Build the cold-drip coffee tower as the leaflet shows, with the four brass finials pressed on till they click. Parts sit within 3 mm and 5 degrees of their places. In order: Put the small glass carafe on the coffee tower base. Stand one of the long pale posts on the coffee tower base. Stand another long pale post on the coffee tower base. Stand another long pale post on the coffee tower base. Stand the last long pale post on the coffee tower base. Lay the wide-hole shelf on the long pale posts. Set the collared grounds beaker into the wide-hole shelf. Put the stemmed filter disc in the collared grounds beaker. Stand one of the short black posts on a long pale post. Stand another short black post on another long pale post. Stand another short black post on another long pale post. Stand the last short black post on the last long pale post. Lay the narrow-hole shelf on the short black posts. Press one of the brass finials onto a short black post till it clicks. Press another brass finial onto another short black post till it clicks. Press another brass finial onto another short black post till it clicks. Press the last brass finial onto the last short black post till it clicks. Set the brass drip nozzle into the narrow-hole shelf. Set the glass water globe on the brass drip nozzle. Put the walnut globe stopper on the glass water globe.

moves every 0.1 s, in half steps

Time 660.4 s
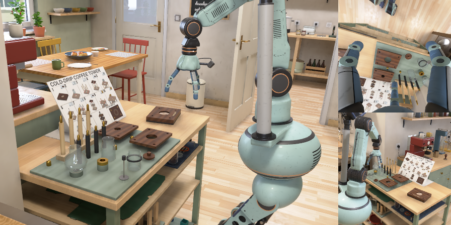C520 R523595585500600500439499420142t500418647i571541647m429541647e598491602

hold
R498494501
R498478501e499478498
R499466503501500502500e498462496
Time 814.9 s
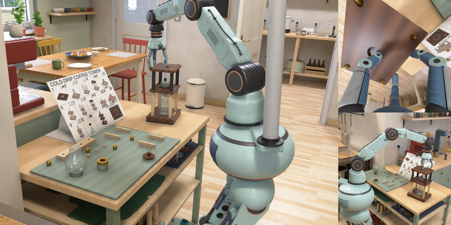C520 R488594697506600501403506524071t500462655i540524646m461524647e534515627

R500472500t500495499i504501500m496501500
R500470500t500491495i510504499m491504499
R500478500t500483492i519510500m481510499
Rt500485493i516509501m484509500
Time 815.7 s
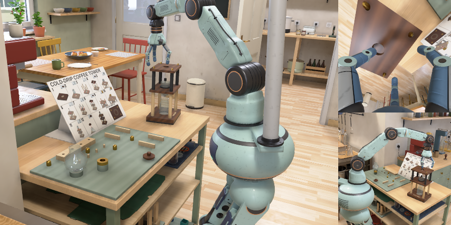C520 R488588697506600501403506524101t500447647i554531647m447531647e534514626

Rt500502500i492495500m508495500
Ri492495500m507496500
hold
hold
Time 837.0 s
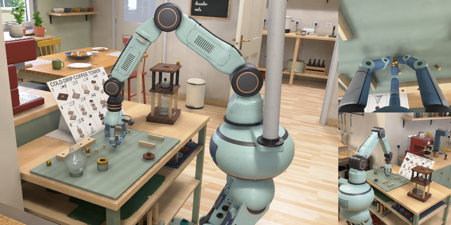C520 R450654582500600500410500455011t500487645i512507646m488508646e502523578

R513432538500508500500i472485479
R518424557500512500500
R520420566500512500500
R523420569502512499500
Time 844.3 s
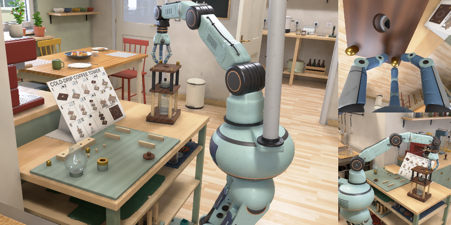C520 R493589714500600500410500543034t500475646i522512647m478512647e536525638

R495458488500496500500
R485460466499486498500
R472472443499476498500
R462488425500468500500
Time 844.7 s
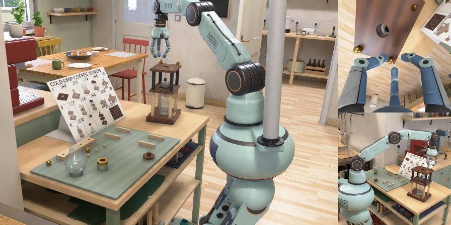C520 R489581707500600500406500534034t500475647i522512647m478513647e536520633

R457500416500464500500
R459506415500464500500
R459506415498462501500
R457506413498462501500
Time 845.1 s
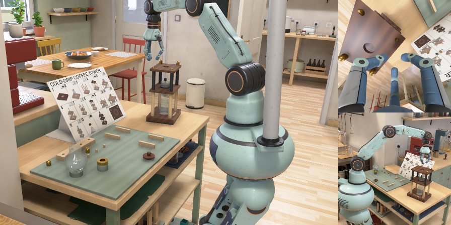C520 R480582689500600501400500507034t500475647i522512647m478513647e534510620

R457508416499464498500
R457510416499464498500
R457514416498464501500
R457520416498464501500
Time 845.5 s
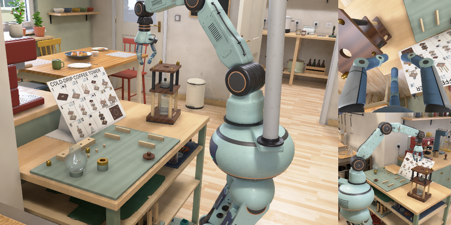C520 R471584670500600500402500479034t500475647i522512647m478512647e532504610

R459526415500464500500
R459532415500464500500
R457538416498462501500
R458544418497464500500
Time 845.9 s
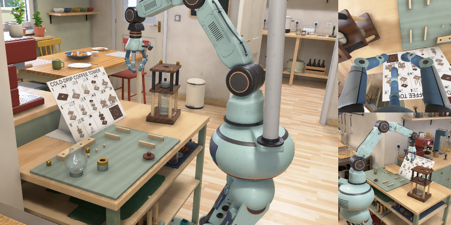C520 R462591651500600501412500453034t500475647i522512647m478513647e529503602

R458548418499464498500
R458552418500464500500
R460556419498466501500
R460558419498466501500
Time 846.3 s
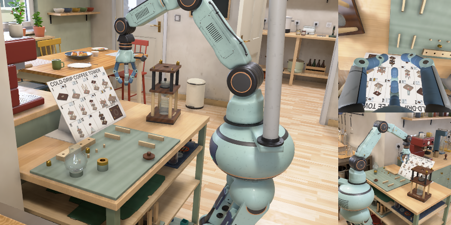C520 R453603633501600500428501431034t500475647i522512647m478512647e524505596

R459558422498466501500
R461558421498466501500
R461558421500466500500
R461558421500466500500
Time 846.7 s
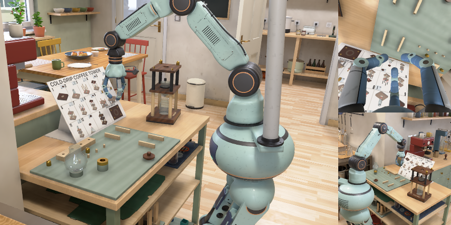C520 R444615616501600500448501415034t500475647i522512647m478512647e516510591

R459558422498466501500
R460558419498464501500
R461558421498466501500
R461558421498466501500
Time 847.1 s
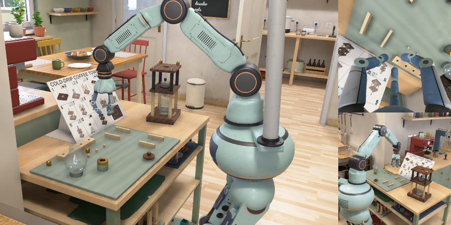C520 R436628598501600500472500404034t500475647i522512647m478512647e507517585

R459558422498466501500
R459558422501466502500
R462556425501468502500
R467548434498472501500
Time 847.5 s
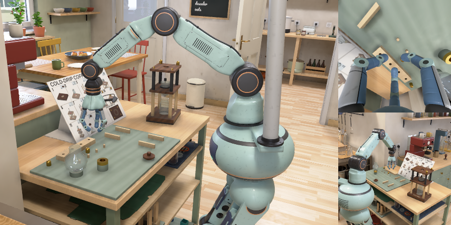C520 R427641581501600501497501400034t500475647i522512647m478512647e498528577

R473542448498476501500
R480540460498482501500
R487534475498490501500
R495524491
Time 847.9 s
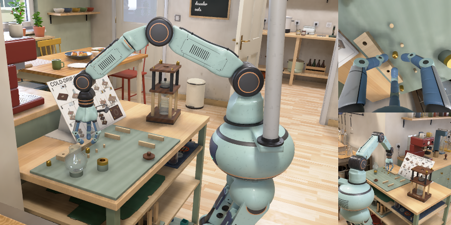C520 R423649572501600500511500401034t500475647i522512647m478512647e494536573

R500514500
R501506502
R500504500
hold
